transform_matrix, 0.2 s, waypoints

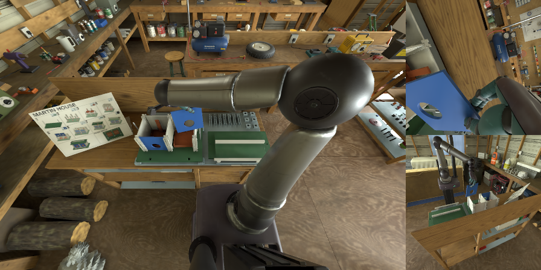R 467 206 348, 8 -46 -88, 97 25 -4, 0, tips 15 38 124, 23 54 125, 9 53 125, -9 41 58, -19 36 59. Base. Head 0 56. Camera 12 155 808, 56 0 -83, 0 -100 0
matrix: -0.236 0.968 0.084 0.467 0.852 0.248 -0.461 0.206 -0.467 -0.037 -0.883 0.348; gripper: 0.000; thumb: 0.015 0.038 0.124; index: 0.023 0.054 0.125; middle: 0.009 0.053 0.125; ring: -0.009 0.041 0.058; little: -0.019 0.036 0.059
base: 0.000 0.000 0.000
head: 0.000 0.977

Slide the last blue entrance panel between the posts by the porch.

matrix: -0.015 0.998 0.057 0.425 0.874 0.041 -0.483 0.262 -0.485 0.042 -0.874 0.334; thumb: 0.018 0.065 0.111; index: 0.021 0.042 0.119; middle: 0.005 0.041 0.118; ring: -0.010 0.040 0.058
